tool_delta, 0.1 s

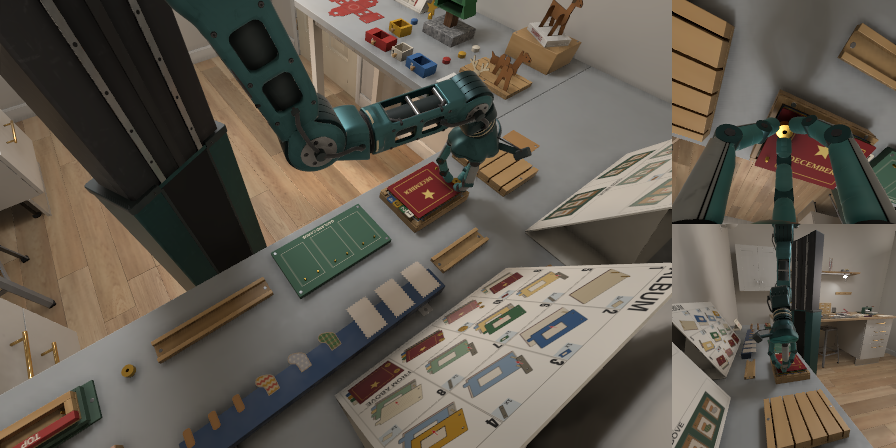R 269 551 503, 0 100 0, -87 0 -50, 14, tips 0 -15 152, 14 8 153, -13 8 152. Base. Camera 607, -1 82 57, 100 1 0

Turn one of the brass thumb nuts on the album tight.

R500500500500500496486t500503499i497498499m503498499 B500500500
